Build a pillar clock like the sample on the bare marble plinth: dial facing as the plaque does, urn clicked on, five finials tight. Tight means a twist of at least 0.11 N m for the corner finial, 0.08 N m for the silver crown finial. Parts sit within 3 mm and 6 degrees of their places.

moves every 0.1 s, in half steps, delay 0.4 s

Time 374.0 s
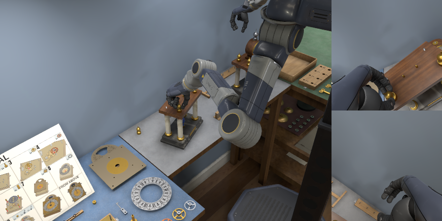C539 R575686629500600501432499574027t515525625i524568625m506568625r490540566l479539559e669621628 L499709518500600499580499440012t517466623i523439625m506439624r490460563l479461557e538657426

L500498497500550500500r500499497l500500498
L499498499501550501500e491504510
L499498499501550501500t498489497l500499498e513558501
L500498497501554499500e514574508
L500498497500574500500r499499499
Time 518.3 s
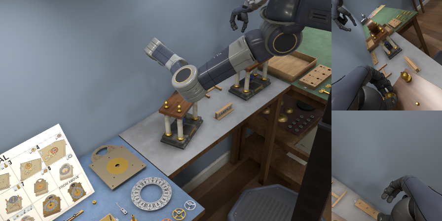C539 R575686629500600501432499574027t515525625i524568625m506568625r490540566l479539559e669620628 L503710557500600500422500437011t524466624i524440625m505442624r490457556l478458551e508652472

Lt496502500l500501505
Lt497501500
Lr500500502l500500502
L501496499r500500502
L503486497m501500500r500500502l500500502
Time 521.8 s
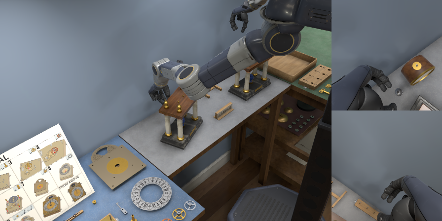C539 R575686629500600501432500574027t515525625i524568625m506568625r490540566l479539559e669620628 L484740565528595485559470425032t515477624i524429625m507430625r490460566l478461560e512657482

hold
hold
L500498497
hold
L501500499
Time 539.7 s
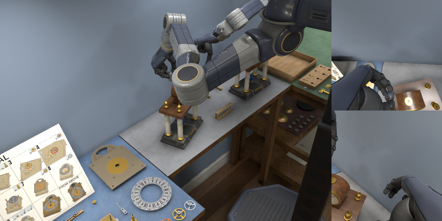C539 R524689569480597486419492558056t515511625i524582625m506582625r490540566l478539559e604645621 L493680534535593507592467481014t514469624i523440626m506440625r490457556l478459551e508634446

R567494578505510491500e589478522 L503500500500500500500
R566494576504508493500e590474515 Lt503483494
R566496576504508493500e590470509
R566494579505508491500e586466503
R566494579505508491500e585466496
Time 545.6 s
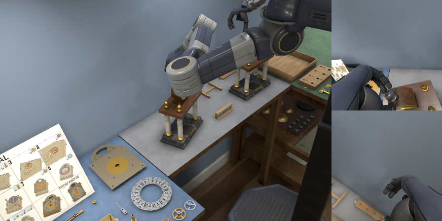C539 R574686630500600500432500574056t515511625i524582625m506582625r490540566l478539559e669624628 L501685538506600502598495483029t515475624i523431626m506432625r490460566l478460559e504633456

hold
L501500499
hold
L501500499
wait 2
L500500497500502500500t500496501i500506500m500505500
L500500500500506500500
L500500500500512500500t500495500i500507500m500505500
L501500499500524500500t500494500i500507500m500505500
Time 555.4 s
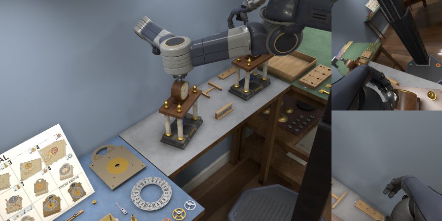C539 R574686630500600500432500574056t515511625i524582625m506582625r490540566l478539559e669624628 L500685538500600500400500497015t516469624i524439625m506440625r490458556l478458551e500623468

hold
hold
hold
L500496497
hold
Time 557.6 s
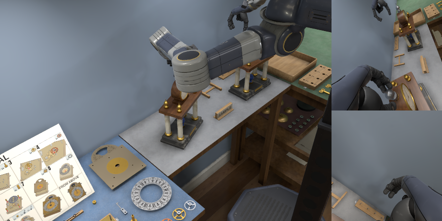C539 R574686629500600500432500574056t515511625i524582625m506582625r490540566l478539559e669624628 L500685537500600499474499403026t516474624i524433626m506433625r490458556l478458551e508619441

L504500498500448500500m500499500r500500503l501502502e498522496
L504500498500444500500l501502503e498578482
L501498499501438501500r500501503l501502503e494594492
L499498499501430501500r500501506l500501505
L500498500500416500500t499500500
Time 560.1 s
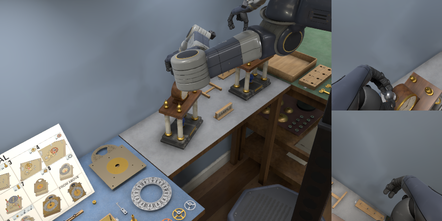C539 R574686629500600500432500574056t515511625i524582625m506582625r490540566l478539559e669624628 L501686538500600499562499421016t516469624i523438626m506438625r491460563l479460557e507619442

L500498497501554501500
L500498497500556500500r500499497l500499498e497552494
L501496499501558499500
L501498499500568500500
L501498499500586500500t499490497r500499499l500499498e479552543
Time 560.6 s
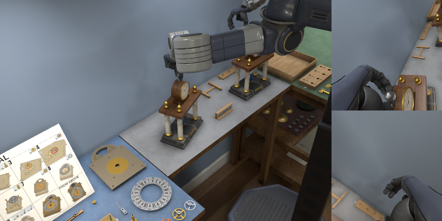C539 R574686630500600500432500574056t515511625i524582625m506582625r490540566l478539559e669624628 L500686538500600499510499401015t516469624i523438625m506439625r490460559l479460554e509605440

L501498499500598500500
L503498500500602500500e468522585
L503498500500602500500r499499499e469502596
L501498499499602501500
L501498499499598501500e482488600
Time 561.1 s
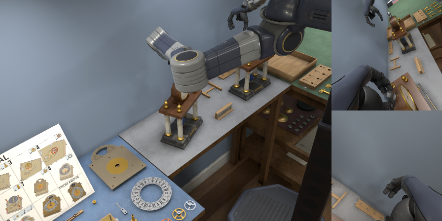C539 R574686629500600500432500574056t515511625i524582625m506582625r490540566l478539559e669624628 L500686537500600500445500416015t515469624i523438625m506439625r490458557l478458551e507621443

L501498499499590501500
L503496497499566501500
L503496497499530501500
hold
hold
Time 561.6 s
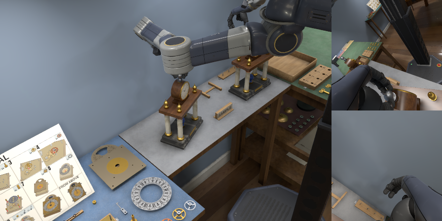C539 R574686630500600500432500574056t515511625i524582625m506582625r490540566l478539559e669624628 L500686538500600500400500495015t515469624i523438625m506438625r490458556l478458550e500623468

hold
hold
hold
hold
hold
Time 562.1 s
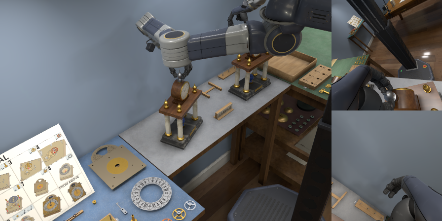C539 R574686630500600500432500574056t515511625i524582625m506582625r490540566l478539559e669624628 L500686538500600500401500516016t515469624i523438625m506438625r490458556l478458550e499622476

hold
L503496497e501514501
Le504530498
L503496497500498500500t500494498i500504498m500503499
L501494499500486500500t500499500i500501500m500501500
L500494497500468500500t500501500i500499500m500499500
L501496496501436501500t500502500i499497500m500498500e506506440
L503498494501410501500t500503500i500496500m500497500
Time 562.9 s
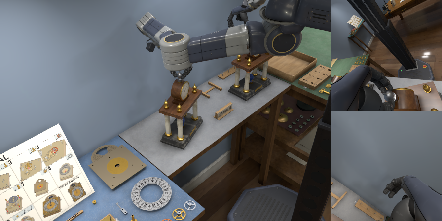C539 R574686630500600500432500574056t515511625i524582625m506582625r490540566l478539559e669624628 L501686538500600500401500516016t515469624i523438625m506438625r490458556l478458550e499625475

L501500496500400500500i500497500m500497500
L500500497501398499500t500501500
L501500499503398500500i500498500m500498500r500500503l500502504e536514408
L503498500501398501500t501501500r500501504l500501503
L504498498501404501500l501502505e531484431
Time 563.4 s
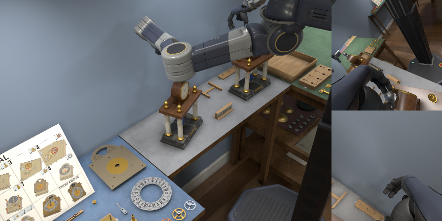C539 R574686630500600500432500574056t515511625i524582625m506582625r490540566l478539559e669624628 L500685538499600499404499471021t514472624i523436625m506436625r490458556l478458550e501628463

L504498498501410501500r501503504l501500503
L504500498501418501500r501502504l500500503
L503500500501426499500l500500503e509484481
L503500500501430499500r500500502l500500502
L503500500500430500500r499499503l501501502
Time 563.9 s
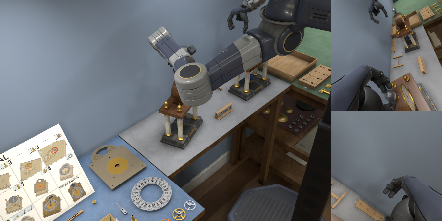C539 R574686629500600500432500574056t515511625i524582625m506582625r490540566l478539559e669624628 L500685538500600499469499405026t515473624i523432625m506433625r490458559l478460554e510629440

L503498500500428500500r500500502
L501498499500422500500r500500502
L501498499500412503500r500500501l500500501
L500498500500404503500e471550582
L500498500500408500500
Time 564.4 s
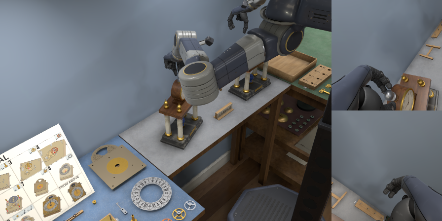C539 R574686630500600500432500574056t515511625i524582625m506582625r490540566l478539559e669624628 L501686538500600499539499408026t515474624i523432625m506433625r490460564l478460558e512625435

L500500500500424500500
L501502499497458500500
L503500497497486500500
hold
hold
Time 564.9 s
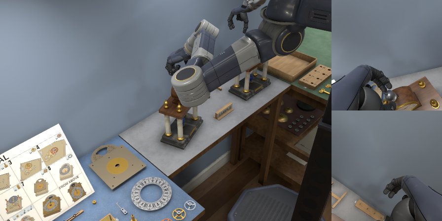C539 R574686630500600500432500574056t515511625i524582625m506582625r490540566l478539559e669624628 L501685538500600501594500465026t515474624i523432625m506433625r490460566l479461560e507638451

L501500496
Li500502500m500502500
L499500499500502500500t500496501i500505500m500505500
L499502499500504500500i500505500m500505500e498492496
L500502497500510500500t500496500i500505500m500505500
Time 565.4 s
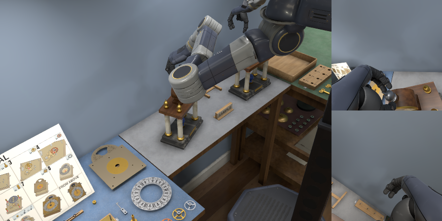C539 R574686630500600500432500574056t515511625i524582625m506582625r490540566l478539559e669624628 L501685538500600500599500483026t515474624i523432625m506433625r490460566l479461560e506641458

L503502497500518500500t500499500i500505500m500505500
L503502497500546500500i500506500m500506500
L503502497499580499500t500495499i500502499m500502499e521464418
L501500496500596500500t500489497i499503498m500502498r500499498l500500498
L504500496501598499500t501483495i499504498m500504497r500500497e522434428
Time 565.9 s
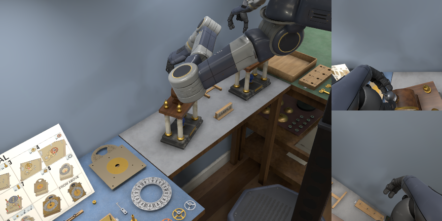C539 R574686630500600500432500574056t515511625i524582625m506582625r490540566l478539559e669624628 L500686538500600500598500479019t515471625i524438626m506438626r490460566l479461560e506640456

L501500496501590499500t500486496i499506498m500506497r500500497l501500497e509418457
L500498497503576500500i499507498r500500497
L499498499503568500500i499508498r500500497l501499498
L499498499500566500500r500500497l501500498
L498498496500566500500r500500497l500500498
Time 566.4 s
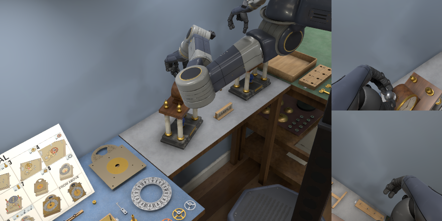C539 R574686629500600500432500574056t515511625i524582625m506582625r490540566l478539559e669624628 L501686538500600499561499421016t516469624i524438626m506439625r490460565l478460558e510629438

L500498497501568499500e491528519
L501498499501576499500r500499497l500500498
L501498499500590500500e475532553
L501498499500600500500l500499498
L500498500500602500500e466510588
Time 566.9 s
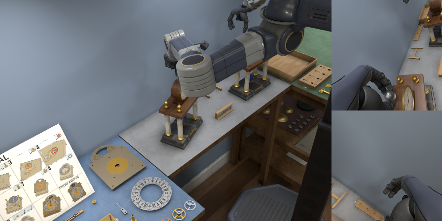C539 R574686630500600500432500574056t515511625i524582625m506582625r490540566l478539559e669624628 L500686538500600499499499400015t516469624i525439626m506439625r490460560l479460555e511621436

L501498501500602500500r499499499l500499499
L503498500500602500500e471488606
L501498499500598500500
L500498497499590501500i498507497r500499499l500499499e488484590
L501498499499566501500
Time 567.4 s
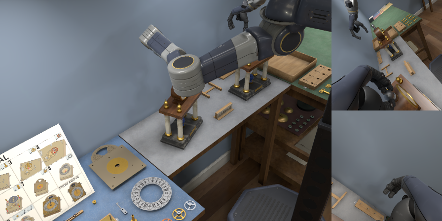C539 R574686630500600500432500574056t515511625i524582625m506582625r490540566l478539559e669624628 L500686538500600500424500435015t516469624i525439626m506439625r490459557l478459552e504628452

L501498499499530501500
hold
hold
hold
hold
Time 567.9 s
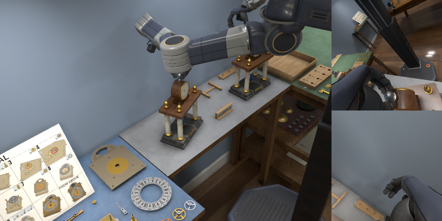C539 R574686630500600500432500574056t515511625i524582625m506582625r490540566l478539559e669624628 L500686538500600500401500514015t516469624i524439625m506439625r490458556l478458551e499625475

L500496497500488500500t500494499i499504499m500503499
L501496496500472500500t501500500i500501500m500501500e502502474
L501496496501442501500t500501500i500498500m500498500
L501498496501412501500t501502500i500497500m500497500e509510422
L501498496501400499500t501503500i500496500m500497500
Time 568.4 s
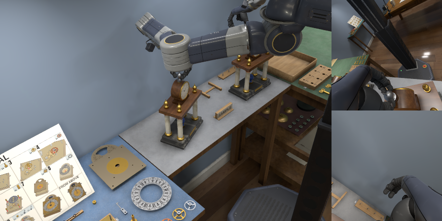C539 R574686630500600500432500574056t515511625i524582625m506582625r490540566l478539559e669624628 L500686538500600500401500516015t516469624i524439625m506439625r490458556l478458551e499625476

L501498496501398499500t500504500i500496500m500497500e526508404
L501500499501396501500t500502500m500498499
L501500499501398501500i500499500e533492416
L503498500503406500500
L503498500503412500500r500500503l501502502e519446452
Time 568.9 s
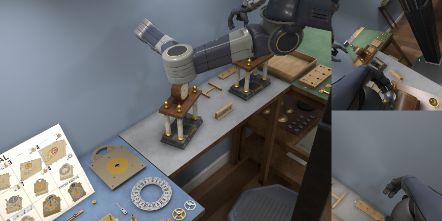C539 R574686630500600500432500574056t515511625i524582625m506582625r490540566l478539559e669624628 L500686538500600499410499457022t516472625i524435625m507435626r490458556l478458551e502627459

L504498498501420501500r500501504l501502503
L503498497500432500500r500503504l501503504
L503498500501440499500i500499500r500501505l500501505
L504500498500442500500r500500504e500502500
L506500500500436500500r500499503e505578491
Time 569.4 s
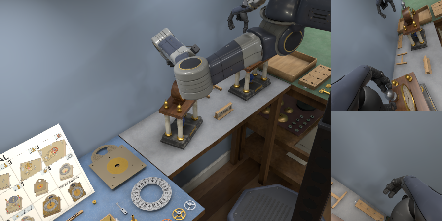C539 R574686629500600500432500574056t515511625i524582625m506582625r490540566l478539559e669624628 L500686538500600500480499402026t515474625i524433625m507433625r490458557l478458551e509621439

L501498499501430501500r500500502l501500502e508616500
L499498499501422501500r500500502
L499498499500410500500
L500498500499404501500l500500501
L501500501499408501500e470538598
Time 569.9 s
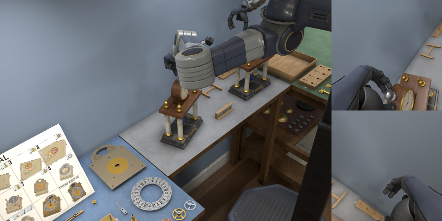C539 R574686630500600500432500574056t515511625i524582625m506582625r490540566l478539559e669624628 L501686538501600499540499408026t515474625i524432625m507433625r490459564l478461558e510618436

L501500501499426501500e473516586
L501500499499462501500
hold
hold
hold
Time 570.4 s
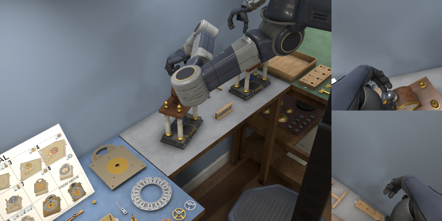C539 R574686630500600500432500574056t515511625i524582625m506582625r490540566l478539559e668624628 L500685538500600501594500467027t515474625i524432625m507433625r490459565l479461560e506637451

hold
hold
L500502500
hold
hold
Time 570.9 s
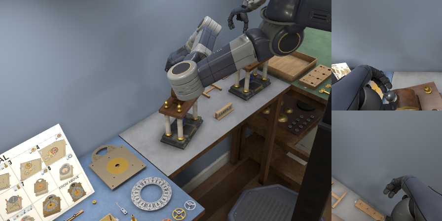C539 R574686629500600500432500574056t515511625i524582625m506582625r490540566l478539559e669624628 L500685538500600501599500483027t515474625i524432625m507433625r490459565l479461560e505638457

hold
L504498498t500494500i500505500m500505500
L507496498500504500500
L504496498500512500500t499494500i500505500m500505500
L501500499500524500500t500499500i500505500m499500500
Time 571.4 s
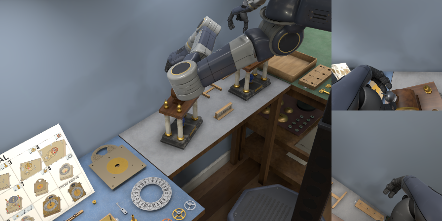C539 R574686630500600500432500574056t515511625i524582625m506582625r490540566l478539559e669624628 L500686538500600500598500483027t515474625i524432625m507433625r490459565l479461560e505638457

L503500497500556500500t500496499i499502500m500501500e514474440
L501500496500586500500t500491497i499502499m500504498r500500499l500500498
L500500494500598500500t501486496i499504498m500507497r500500497l501500497e529448412
L501500496500598500500t500487496i499505498e518422436
L501498496501586499500i499506498m500507498r500500497l501499497
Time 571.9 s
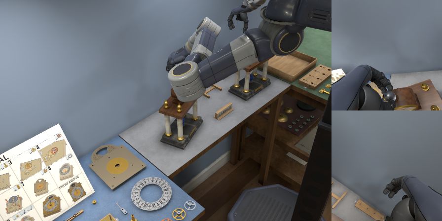C539 R574686630500600500432500574056t515511625i524582625m506582625r490540566l478539559e669624628 L501686538500600500595500468018t515470625i524438626m506436626r490459565l479461560e505637455

L500498497501570499500r500500497
L499498499503564500500l500500498
L499498499501564501500r500500497l500500498
L500498497500564500500e493512510
L501498499501566499500t499488496r500499497l500499498
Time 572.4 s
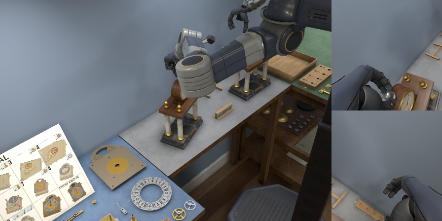C539 R574686630500600500432500574056t515511625i524582625m506582625r490540566l478539559e669624628 L501686537500600499538499408015t516467624i524438625m506437625r490459562l479460556e510621437

L500498500501576499500e485544535
L500498500500592500500
L501498499500600500500r499499498l500499499e467524578
L501498499499602499500
L501498499499602501500e467498598
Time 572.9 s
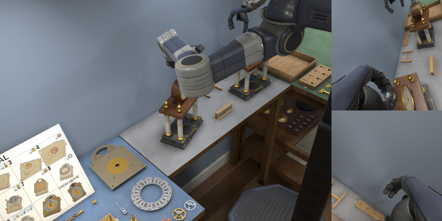C539 R574686630500600500432500574056t515511625i524582625m506582625r490540566l478539559e669624628 L501686538500600500477500403015t516468624i524438625m507437625r490459558l479460553e510621438

L503498500499604501500
L503498500497598500500e480484601
L503498500497588500500
L503498497499562501500
L503498497499528501500t498488496r500499500l500500499
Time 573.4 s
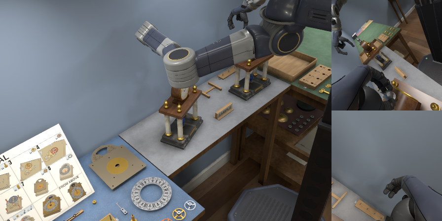C539 R573686630500600500432500574056t515511625i524582625m506582625r490540566l478539559e669624628 L500686538499600501408500461015t516468624i524438625m507437625r490458556l478459552e502627457

hold
hold
hold
hold
hold
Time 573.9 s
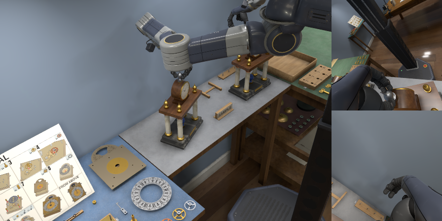C539 R574686630500600500432500574056t515511625i524582625m506582625r490540566l478539559e669624628 L500686538500600500401500516015t516468624i523438625m507437625r490457556l478459551e499625475

L501496499
hold
L503496497
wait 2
L503496497500488500500t499491498i500503499m500505498
L503494497500472500500t500498500i500501500m500502500e500498479
L501496496500442500500t500501500i500499500m500499500
L501496496500414500500t501502500i500497500m500498500e512512419
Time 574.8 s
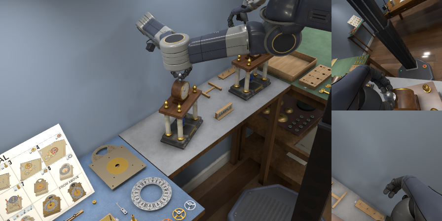C539 R574686630500600500432500574056t515511625i524582625m506582625r490540566l478539559e669624628 L500686538500600500401500516015t515468624i523438625m507437625r490457556l478459551e499625475

L501498496501400501500t501503499i500496500m500497499e519508406
L503498497501398501500i500496500m500497500
L503500497503398500500t500502500i500498500m500498500e530502411
L501500499503400500500r500501501l500501501
L501498499501406501500t500501500r500500503e528472434
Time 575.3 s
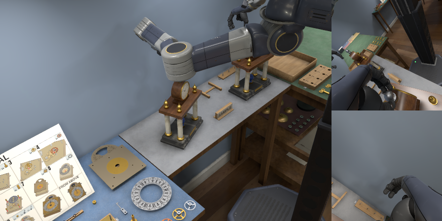C539 R574686630500600500432500574056t515511625i524582625m506582625r490540566l478539559e669624628 L500685538500600499406499465020t515470625i524436625m507435626r490457556l478459551e501626464

L503498500501412501500t500501500i500499500r500500504l500501504e518440457
L503500500501422501500r500501503l501501504
L503500497500436500500r501503504l502502504e503428497
L504500498501444499500r500503504l501501504
L504500498501444499500l501500504e500482500
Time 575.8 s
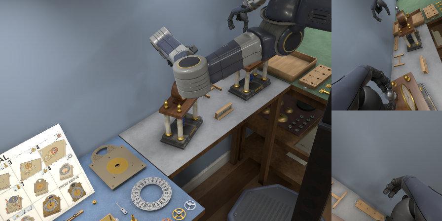C539 R574686629500600500432500574056t515511625i524582625m506582625r490540566l478539559e669624628 L500685537499600499473499404025t515473624i524433625m507432626r490457558l478460552e508623441

Re497500500 L506500500500440500500r500500502e502554491
L503498500500434500500r500500502e503604494
L499498499501426501500l500500501e500610511
L497498497500414503500r500499501
L500498500499404501500r500499501
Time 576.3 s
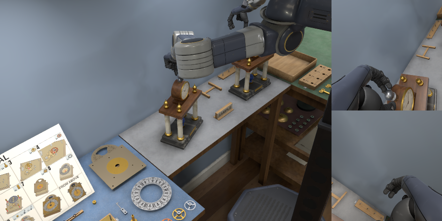C539 R574686630500600500432500574056t515511625i524582625m506582625r490540566l478539559e669624628 L501686537500600499531499405026t515474624i524432625m507432626r490461564l479461558e510608438

L501500501500406500500e469544593
L501500501499418501500e469518591
L501500499497452500500
L501500496497484500500
L503500494
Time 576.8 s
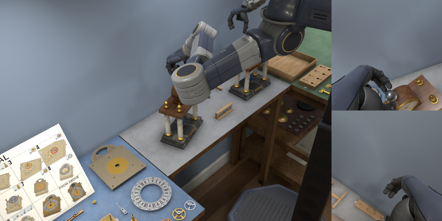C539 R574686629500600500432500574056t515511625i524582625m506582625r490540566l478539559e669624628 L501685538500600501589500455026t515474624i524432625m507432626r490460566l479461560e508632445

hold
hold
hold
L500500500
hold
